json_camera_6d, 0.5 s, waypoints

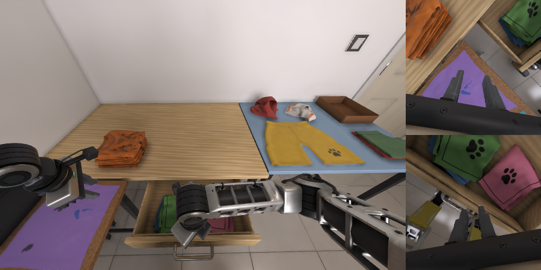R -22 290 416, 0 73 68, 66 -52 55, 20. L -339 166 416, 0 54 84, 52 72 -46, 36. Base. Head 0 42. Camera 1329, 0 -74 -67
{"right": {"position": [-0.022, 0.290, 0.416], "rotation": [-0.754, -0.445, 0.483, 0.656, -0.516, 0.550], "gripper": 0.020}, "left": {"position": [-0.339, 0.166, 0.416], "rotation": [0.853, -0.438, 0.285, 0.522, 0.719, -0.459], "gripper": 0.036}, "base": [0.000, 0.000, 0.000], "head": [-0.001, 0.732]}

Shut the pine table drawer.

{"right": {"position": [-0.020, 0.311, 0.401], "rotation": [-0.919, -0.265, 0.292, 0.394, -0.630, 0.669], "gripper": 0.023}, "left": {"position": [-0.339, 0.165, 0.416], "rotation": [0.853, -0.437, 0.285, 0.522, 0.719, -0.459], "gripper": 0.036}, "base": [0.000, 0.000, 0.000], "head": [-0.003, 0.732]}
